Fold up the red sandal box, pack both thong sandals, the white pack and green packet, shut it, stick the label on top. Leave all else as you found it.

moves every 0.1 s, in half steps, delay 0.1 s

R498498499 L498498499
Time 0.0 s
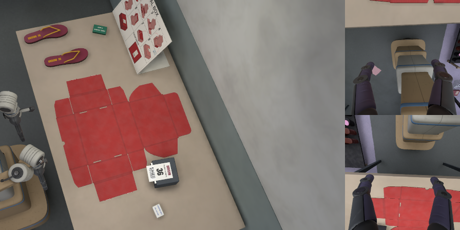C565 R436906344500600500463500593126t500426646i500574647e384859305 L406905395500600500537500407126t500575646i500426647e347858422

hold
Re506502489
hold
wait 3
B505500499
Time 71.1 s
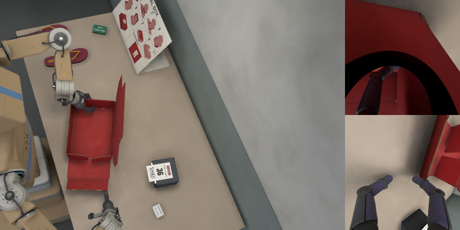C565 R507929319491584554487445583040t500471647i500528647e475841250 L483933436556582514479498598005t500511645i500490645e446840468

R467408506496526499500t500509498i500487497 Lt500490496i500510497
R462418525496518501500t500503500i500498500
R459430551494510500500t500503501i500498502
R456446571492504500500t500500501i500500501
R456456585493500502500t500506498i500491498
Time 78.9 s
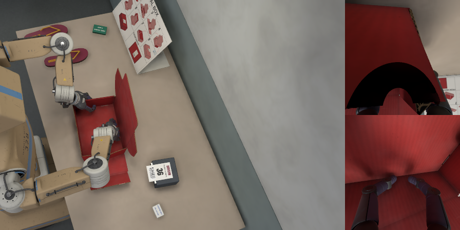C565 R514933408523586545462465586025t500479646i500520647e494841330 L483932437553582522465498593004t500510645i500489646e448840462

R506500510t500501500
R496506501
R491508495500500500500
R491508495t500499500
R491508495
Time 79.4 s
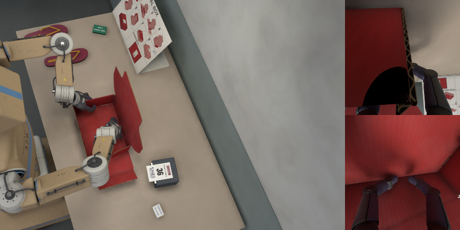C565 R516934410521586547456466583022t500482645i500520647e494843331 L483932437553582522465498593004t500510645i500489646e448840462

Rt500497501e498504508
R492506498t500496502 L498496499
Rt500495502
Rt500494503 L498498499t500493497
R493508496t500493503 L500504500i500513495
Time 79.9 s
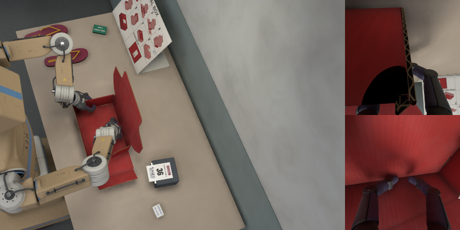C565 R516934410521586547455466583021t500483645i500520647e494842332 L483932437553582522465498593004t500510645i500489646e448840462

L502510501t500494497i500512495
R493510494t500492503 L502514501500502500500
Rt500491503 L500516500i500511496
L500514500t500494498
R493510496t500489503 L500514500i500510497
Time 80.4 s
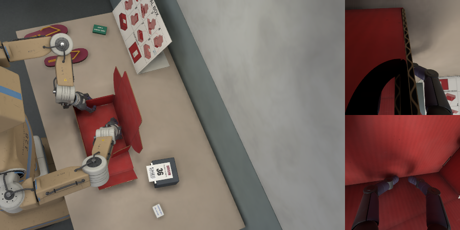C565 R516934410521586547455465583020t500483645i500520647e494842331 L484934437554581522465498594004t500511645i500490646e448841462

Rt500489503 L499518502i500509497
Rt500488503 L501520502i500510496
Rt500488503 L501524502t500494498
Rt500487503 L503526503
Rt500487503
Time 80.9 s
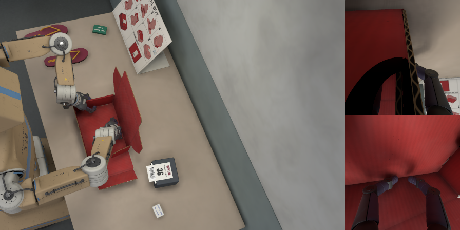C565 R516934410521585548455465582022t500482645i500520647e494842332 L484935437552583521465498594004t500512645i500491645e448842463

Rt500487503
Rt500486503
Rt500486504
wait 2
Lt500494498i500508497
Lt500495498i500506498
Rt500486503 Lt500496498i500505498
Lt500497499i500504499
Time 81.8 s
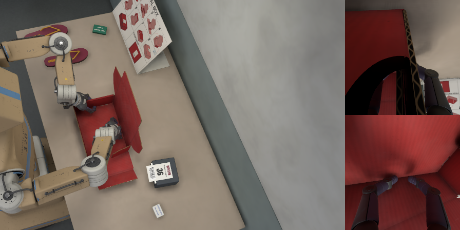C565 R515934410521585548455465582023t500481645i500520647e494843332 L484935437551583521465498594004t500512646i500491645e448842464

hold
Li500503499
Lt500497499
hold
R494508492t500479503i500506500 Lt500495498i500505498
R485484487498502506500t500475502i500508500 L501518504t500489495i500514493
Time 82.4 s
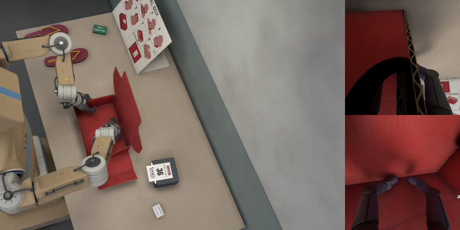C565 R515934410521585548455465582023t500481645i500520647e494843332 L484935437551583521465498594005t500513646i500490646e448842464

R477456479497502510500t500475502 L501514504t500482491i500524487
R466432472499500518500 L501510502t500480490i500528484
R459418462501498527500t500507499e514438444 L499508502
R458420457503494528500t500514499
R461424454504488524500t500500499i500513500 L499508502
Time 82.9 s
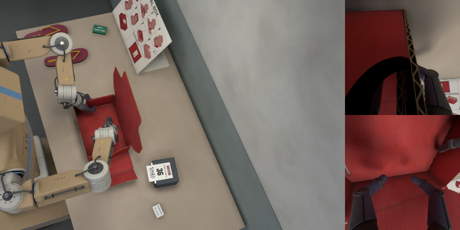C565 R508919403508588548460459582050t500461647i500528647e497830320 L484935437551583521465498594003t500512645i500492645e448842463

R469438456511478513500
R480456459516470500500i500511500
R492472462524460488500
R499484465531454477500
R506492464535450472500e497524427
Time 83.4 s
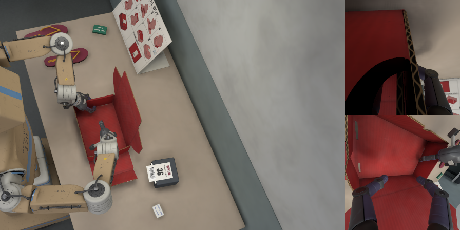C565 R502907392492580560440448561066t500458646i500541647e498828298 L484935437551583521465498594003t500512645i500492645e448842463

R507494467536448468500
R509496467536448466500
R509498467536448466500
R509502469538452469500
R508508471541456470500e493554471
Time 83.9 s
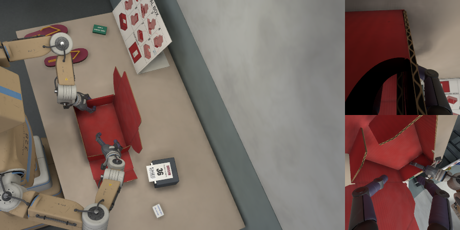C565 R504906384481562576411457513067t500458646i500541647e496833285 L484935437551583521465498594003t500512645i500492645e448842463

R507516473543462472500
R506524477542468476500
R507528481543474479500
R507532483542480483500 L499508504
R504530487533486486500
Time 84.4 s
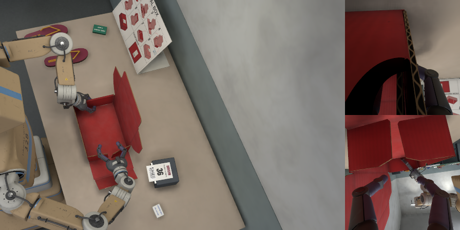C565 R507910377466536587406485469067t500458646i500541647e495849281 L484935437551583521465498594003t500512645i500492645e448842464

R500526492524488490500
R499522498516492494500
R497518503
R496514505
R495514505
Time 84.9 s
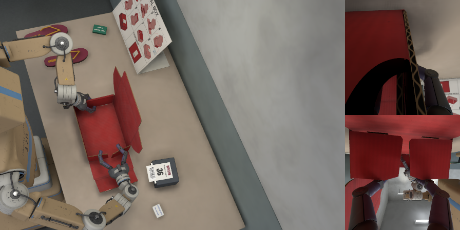C565 R508917375459521589409500458067t500458646i500541647e493863286 L484935437551583521465498594003t500512645i500492645e448842464

R495514503
hold
Rt500498500i500504500
R496510501i500505500
Lt500483491i500524486
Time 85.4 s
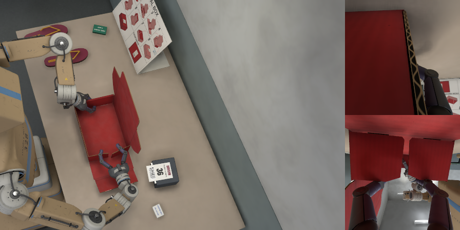C565 R507918376460521589409501459062t500459646i500538646e492864286 L484935437551583521465498594003t500512645i500492645e448842464

R496510501t500497500i500506500 L501510502t500486494i500519490
Ri500507500 L501514502t500489495i500516492
Rt500497500 L501518502t500491496i500513494
Rt500497500i500507500 L503520503t500492497i500511496
Ri500507500 L503522505t500492497i500509496
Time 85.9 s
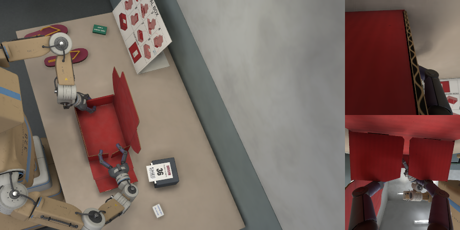C565 R507918376460521589409501458065t500459646i500540646e493864287 L484935437551583521465498594004t500512645i500492645e448842464

Rt500497500 Lt500493498i500508497
Li500507497
Lt500494498
hold
Li500506498
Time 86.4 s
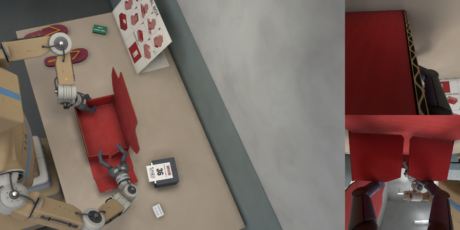C565 R507918375460521589409501459067t500458646i500541646e492865287 L484935437551583521465497594004t500513646i500491646e447842464

Ri500506501
hold
Lt500495498
Ri500504500
Rt500499500i500503500
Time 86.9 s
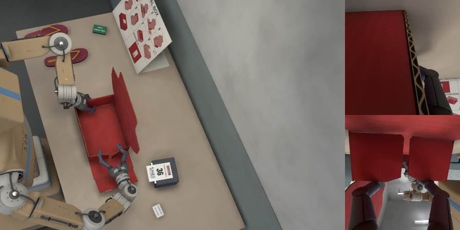C565 R507918376460521589409501459069t500458646i500543647e492865287 L484935437551583521465497594005t500513646i500491646e448842464

Rt500504500i500495499
Rt500508499i500489498
Rt500505500i500491499
Rt500501500i500497500
Rt500498500
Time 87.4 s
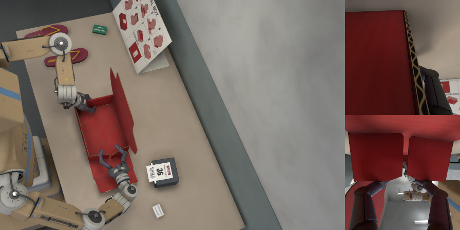C565 R507918375459521589409500458055t500464646i500536646e492865287 L484935437551583521465497594005t500513646i500491646e448842464

Rt500497500i500501500 Lt500496498i500504498
Rt500497500i500502500 Lt500498499i500502499
Rt500497500 Lt500501500i500499500
Ri500502500 Lt500503500i500497500
hold
Rt500497501
